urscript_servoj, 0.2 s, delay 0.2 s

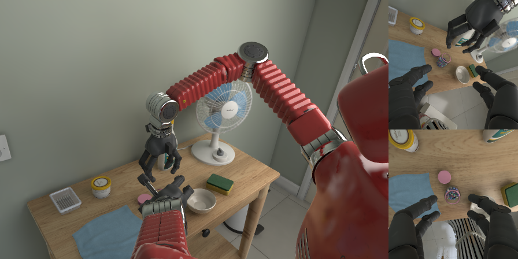R joints -39 128 39 108 -73 72 2, 498 -344 162, 0 -6 -100, -77 -64 4, 59, tips 18 -38 146, 18 37 147, -18 37 147, -18 -37 146. L joints 122 12 -123 109 -59 1 -63, 458 -185 202, 7 -84 -53, -72 -42 56, 84, tips 18 50 146, 18 -50 146, -18 -50 146, -18 50 146. Torso joints 319. Camera 410 367 710, -1 -88 -47, -99 -4 10
servoj([-0.6838, 2.2332, 0.6773, 1.8840, -1.2654, 1.2503, 0.0342]) # right
rq_move(136) # right
set_thumb([0.018, -0.038, 0.146]) # right
set_index([0.018, 0.037, 0.147]) # right
set_middle([-0.018, 0.037, 0.147]) # right
set_ring([-0.018, -0.037, 0.146]) # right
servoj([2.1336, 0.2137, -2.1396, 1.8955, -1.0347, 0.0119, -1.0968]) # left
rq_move(86) # left
set_thumb([0.018, 0.050, 0.146]) # left
set_index([0.018, -0.050, 0.146]) # left
set_middle([-0.018, -0.050, 0.146]) # left
set_ring([-0.018, 0.050, 0.146]) # left
set_torso([0.319])

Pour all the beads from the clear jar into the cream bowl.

servoj([-0.7488, 2.2908, 0.7857, 1.7769, -1.2005, 1.2875, -0.3824]) # right
set_thumb([0.018, -0.037, 0.147]) # right
set_index([0.018, 0.038, 0.147]) # right
set_middle([-0.018, 0.038, 0.147]) # right
set_ring([-0.018, -0.038, 0.147]) # right
servoj([1.9169, 0.0751, -2.3315, 1.8061, -1.0573, -0.4605, -1.5710]) # left
rq_move(85) # left
set_torso([0.320])
